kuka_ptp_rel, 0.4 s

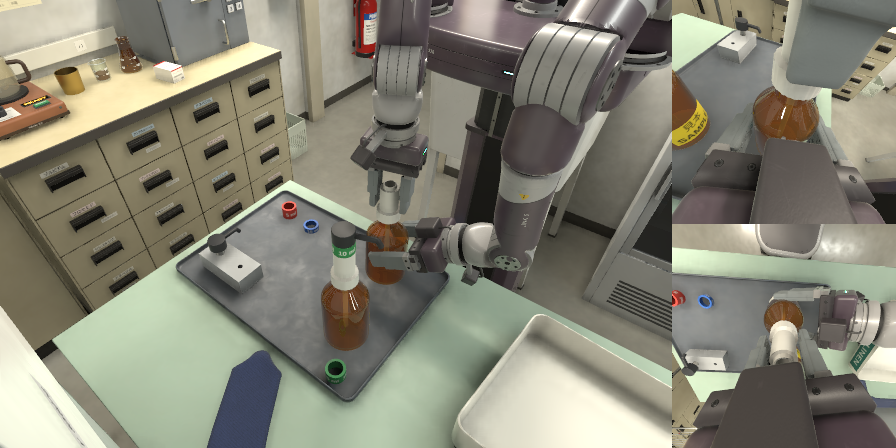R joints -31 34 32 96 0 18 -167, 379 -1 181, 1 0 -100, -32 95 0, 42. L joints 2 77 31 85 -73 -68 -13, 379 0 78, 21 -88 -42, -97 -23 0, 77. Torso joints 885. Base. Camera 840 329 633, -53 -53 -67, -69 73 -3

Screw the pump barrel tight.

R: PTP_REL {A1 -0.07, A2 0.02, A3 -0.05, A4 -0.04, A5 -0.02, A6 0.16, A7 -0.16}
R: GRIP(27.5)
L: GRIP(71.3)
